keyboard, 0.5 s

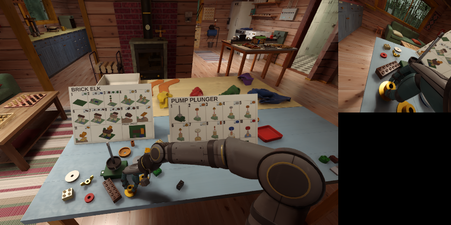R -147 544 303, -14 95 -27, -90 0 44, 17, tips 13 23 104, 20 53 106, 6 53 106. Base. Head -5 34. Camera 1357, 0 56 83, 100 0 0

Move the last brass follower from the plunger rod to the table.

> f2 x1 thumb -1 -10 3 index 1 5 2 middle 0 4 2
